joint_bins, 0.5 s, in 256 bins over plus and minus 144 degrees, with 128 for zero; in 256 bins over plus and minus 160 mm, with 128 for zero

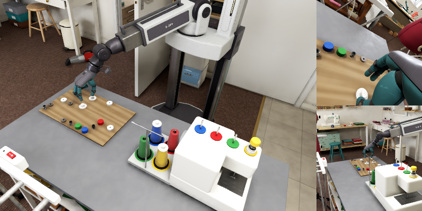R joints 22 75 79 4 -38 -5, 662 -225 95, 1 1 -100, 94 -33 1, 44, tips 15 18 122, 24 77 123, 6 77 123, -8 31 78, -19 32 70. Torso joints 694. Base. Camera 1201 523 798, -65 -39 -65, -56 82 6

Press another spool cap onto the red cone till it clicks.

130 125 147 127 131 129 122 128 128 128 128 128 128 128 128 128 128 128 128 128 128 128 128 128 128 128
